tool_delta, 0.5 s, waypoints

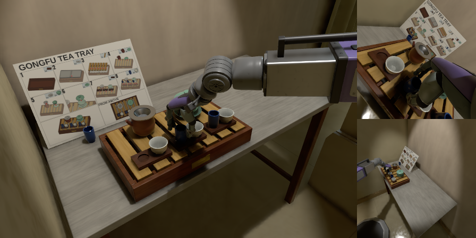R -9 452 584, 1 100 -1, -76 1 65, 51, tips 15 14 122, 24 81 123, 6 81 123, -8 30 76, -18 31 68. Base. Camera 575, -2 58 82, 100 3 0

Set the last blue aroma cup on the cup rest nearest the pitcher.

R502504453500500499501t500500500i500500500m500500500r500501502l500502503 B500500500
